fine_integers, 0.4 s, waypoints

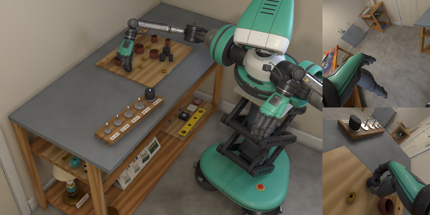R 347 -644 54, 0 -1 -100, 91 42 0, 32, tips 15 23 124, 24 69 126, 6 70 125, -10 40 61, -21 40 55. L 441 249 308, 0 0 -100, -100 0 0, 96, tips 15 12 123, 21 -106 124, 4 -106 125, -13 -107 122, -28 -104 102. Base. Camera 1440 750 1337, -52 -54 -67, -73 69 1
34669,-64374,5411,16832,26460,-146,3164,1500,2285,12428,2360,6931,12554,613,6967,12509,-973,4003,6102,-2110,3956,5529,44065,24922,30827,22214,-22208,-10,9600,1511,1203,12308,2107,-10568,12423,400,-10621,12529,-1251,-10690,12154,-2812,-10439,10220,0,0,0

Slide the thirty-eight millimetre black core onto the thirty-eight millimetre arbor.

38904,-59353,8210,16818,26461,-157,1664,1600,3490,12129,2296,6215,12447,613,6373,12407,-968,4101,5711,-2089,4034,5185,44070,24976,30819,22210,-22210,0,9600,1511,1203,12308,2107,-10568,12423,400,-10621,12529,-1251,-10690,12154,-2811,-10439,10221,9,5,2
